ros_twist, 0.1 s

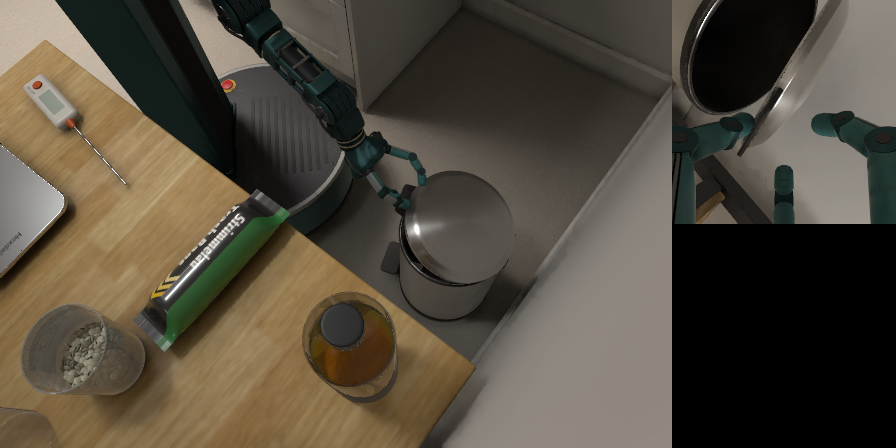R 375 -348 466, 65 -62 -44, 40 -21 89, 57, tips 0 -38 152, 31 18 152, -31 18 152. Camera 297 -823 1412, -7 41 -91, 99 -9 -12

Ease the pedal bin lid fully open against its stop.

twist: {linear: {x: 0.087, y: -0.047, z: 0.205}, angular: {x: -0.10, y: -0.15, z: 0.00}}
gripper: {position: 0.055}
thumb: {thumb_x: 0.000, thumb_y: 0.000, thumb_z: 0.000}
index: {index_x: 0.000, index_y: 0.000, index_z: 0.000}
middle: {middle_x: 0.000, middle_y: 0.000, middle_z: 0.000}
